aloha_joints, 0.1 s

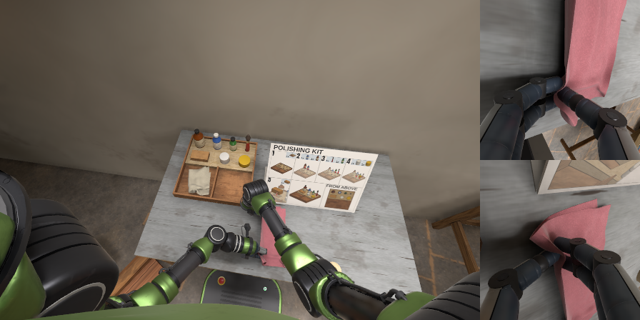R joints -34 6 73 9 -74 120, 421 -44 27, 1 -49 -87, 2 -87 49, 0, tips 0 -8 144, 12 2 146, -12 3 146. L joints -30 -21 86 82 -54 73, 253 -46 27, 1 -49 -87, 2 -87 49, 0, tips 0 5 145, 12 -5 146, -12 -6 147. Torso joints 786. Base. Camera 100 12 977, 52 8 -85, 16 -99 0
[-0.516, -0.372, 1.508, 1.432, -0.947, 1.279, 0.00, 0.000, 0.005, 0.145, 0.012, -0.005, 0.146, -0.012, -0.006, 0.147, -0.588, 0.107, 1.271, 0.161, -1.284, 2.094, 0.00, 0.000, -0.008, 0.144, 0.012, 0.002, 0.146, -0.012, 0.003, 0.146, 0.786, 0.000, 0.000, 0.000]

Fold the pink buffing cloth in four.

[-0.479, -0.376, 1.482, 1.450, -0.979, 1.230, 0.00, 0.000, -0.028, 0.122, 0.012, 0.020, 0.131, -0.012, 0.022, 0.131, -0.607, 0.129, 1.229, 0.152, -1.259, 2.112, 0.00, 0.000, 0.022, 0.124, 0.012, -0.025, 0.130, -0.012, -0.020, 0.131, 0.786, 0.000, 0.000, 0.000]
